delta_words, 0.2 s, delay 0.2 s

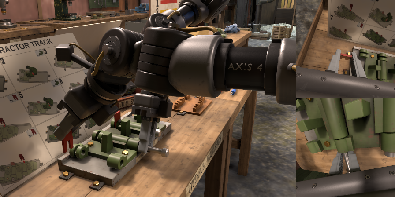R -6 342 646, -16 93 -32, 42 36 83, 14. L -153 245 534, -60 74 30, 45 0 89, 25. Base. Camera 380, 0 33 95, 100 0 0

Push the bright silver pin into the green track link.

R right 4 near 1 tipaway 0 open 16 L right 0 close 15 B500500500
